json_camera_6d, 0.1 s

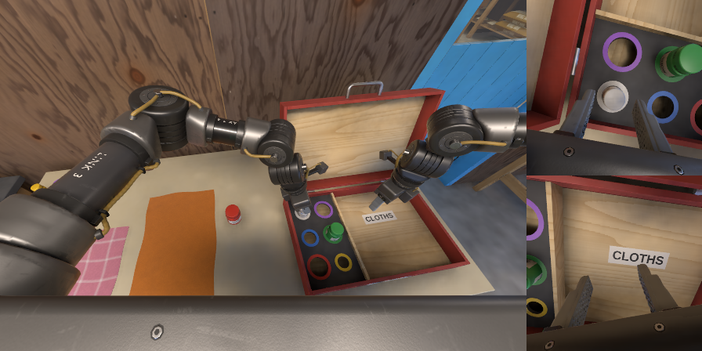R 370 83 616, 0 58 81, 87 -40 29, 57. L 133 87 632, 37 49 79, 16 80 -58, 48. Base. Head 0 54. Camera 674, 0 -59 -81
{"right": {"position": [0.370, 0.083, 0.616], "rotation": [-0.495, -0.705, 0.508, 0.869, -0.401, 0.290], "gripper": 0.057}, "left": {"position": [0.133, 0.087, 0.632], "rotation": [0.915, -0.341, -0.215, 0.163, 0.802, -0.575], "gripper": 0.048}, "base": [0.000, 0.000, 0.000], "head": [-0.001, 0.943]}

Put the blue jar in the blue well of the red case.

{"right": {"position": [0.370, 0.083, 0.616], "rotation": [-0.495, -0.705, 0.508, 0.869, -0.402, 0.290], "gripper": 0.057}, "left": {"position": [0.099, 0.070, 0.617], "rotation": [0.909, -0.368, -0.195, 0.199, 0.796, -0.572], "gripper": 0.048}, "base": [0.000, 0.000, 0.000], "head": [0.000, 0.942]}
